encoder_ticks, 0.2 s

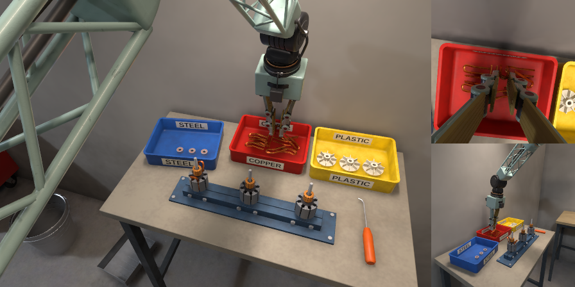R joints 28 59 72 2 40 -12, 926 -475 70, 14 -5 -99, -30 -95 0, 17. Torso joints 210. Base. Camera 212 -343 701, 72 6 -69, 3 -100 -6
2371,2723,2866,2072,2509,1908,17,210,0,0,2048

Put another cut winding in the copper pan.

2371,2727,2861,2071,2516,1909,0,210,0,0,2048
